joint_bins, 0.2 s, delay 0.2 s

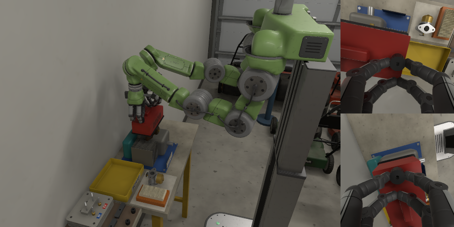R joints -17 10 86 15 123 144 -26, 554 -57 1131, -1 0 -100, -97 23 1, 18, tips 18 -16 146, 18 18 147, -18 5 142, -18 -6 142. L joints -12 13 72 31 113 156 44, 571 91 1130, 0 0 -100, -14 99 0, 18, tips 18 17 146, 18 -17 146, -18 -6 142, -18 5 142. Torso joints 839. Base. Camera 156 1040 1771, 23 -83 -51, -96 -27 0

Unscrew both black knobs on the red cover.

129 118 125 149 116 144 26 7 128 128 128 128 128 128 128 128 128 128 128 128 129 117 148 114 145 109 234 7 128 128 128 128 128 128 128 128 128 128 128 128 129 128 128 128
